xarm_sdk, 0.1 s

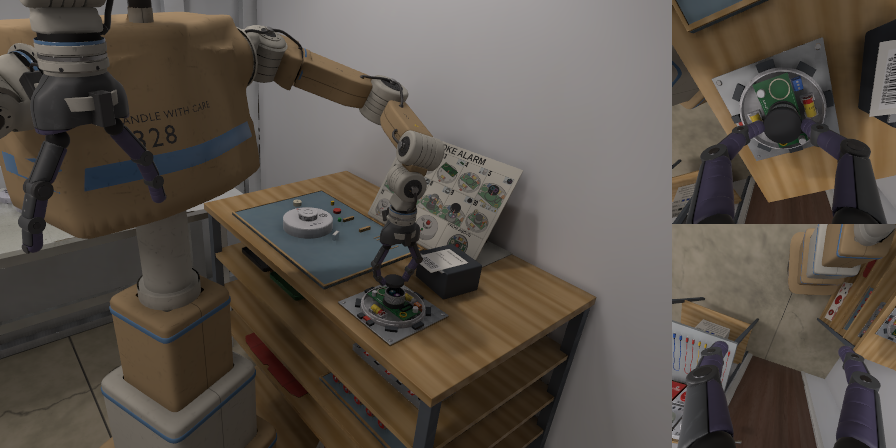R 292 -289 463, 0 0 -100, 0 100 0, 126, tips 0 -74 146, 0 74 147. L 363 339 84, -1 0 -100, 59 81 0, 41, tips 0 28 146, 0 -30 146. Base. Camera 761 -565 707, -47 76 -45, 84 55 5
right.set_servo_cartesian([291.8, -289.1, 463.3, 180.0, -0.1, 179.9])
right.set_gripper_position(850)
right.move_thumb(0.0, -74.4, 146.1)
right.move_index(0.0, 73.7, 146.7)
left.set_servo_cartesian([362.7, 339.1, 84.1, -180.0, -0.4, 144.0])
left.set_gripper_position(276)
left.move_thumb(0.0, 27.7, 146.0)
left.move_index(0.0, -29.9, 146.2)
base.move(0.0, 0.0, 0.0)

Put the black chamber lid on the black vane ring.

right.set_servo_cartesian([291.1, -289.2, 463.6, 179.9, -0.1, 179.9])
right.move_index(0.0, 73.6, 146.8)
left.set_servo_cartesian([370.3, 332.1, 73.8, -180.2, 0.0, 144.0])
left.set_gripper_position(175)
left.move_thumb(0.0, 12.0, 141.8)
left.move_index(0.0, -6.8, 138.7)
